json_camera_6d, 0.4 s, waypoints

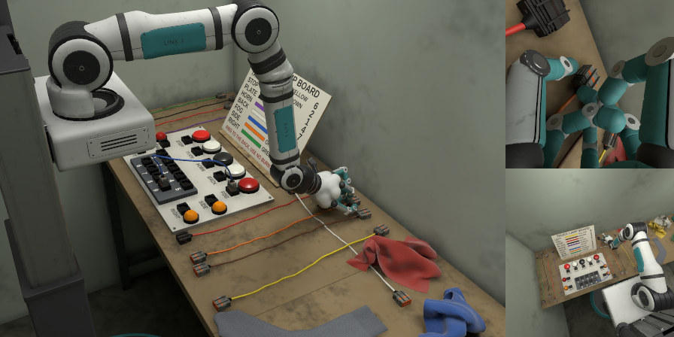R 278 88 1487, 76 30 58, 53 23 -82, 28, tips 0 -35 147, 25 -8 108, -4 -6 133, -14 20 147, 20 7 93. Base. Camera 894, 1 -84 -54
{"arm": {"position": [0.278, 0.088, 1.487], "rotation": [0.380, -0.925, -0.017, 0.530, 0.233, -0.816], "gripper": 0.028, "thumb": [0.000, -0.035, 0.147], "index": [0.025, -0.008, 0.108], "middle": [-0.004, -0.006, 0.133], "ring": [-0.014, 0.020, 0.147], "little": [0.020, 0.007, 0.093]}, "base": [0.000, 0.000, 0.000]}

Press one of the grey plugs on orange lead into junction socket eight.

{"arm": {"position": [0.278, 0.088, 1.487], "rotation": [0.380, -0.925, -0.016, 0.530, 0.232, -0.815], "gripper": 0.001, "thumb": [0.000, -0.006, 0.144], "index": [0.026, -0.008, 0.109], "middle": [-0.004, -0.006, 0.133], "ring": [-0.001, 0.001, 0.137], "little": [0.019, 0.007, 0.094]}, "base": [0.000, 0.000, 0.000]}
